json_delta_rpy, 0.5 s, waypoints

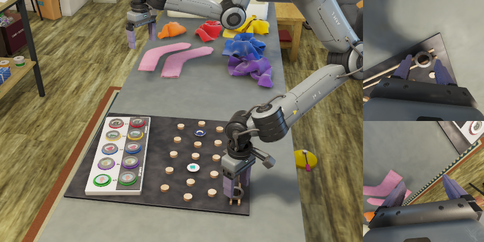R 490 -188 238, 0 0 -100, 57 82 0, 94. L 97 373 48, 0 0 -100, 60 80 0, 58. Base. Camera 120 1257 859, 13 -82 -56, -99 -15 -1

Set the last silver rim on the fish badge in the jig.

{"left": {"position": {"x": 0.1, "y": 0.7, "z": -13.9}, "rotation": {"roll": 0.0, "pitch": -0.1, "yaw": 0.0}}, "base": {"forward": 0.0, "left": 0.1, "turn_left": 0.0}}
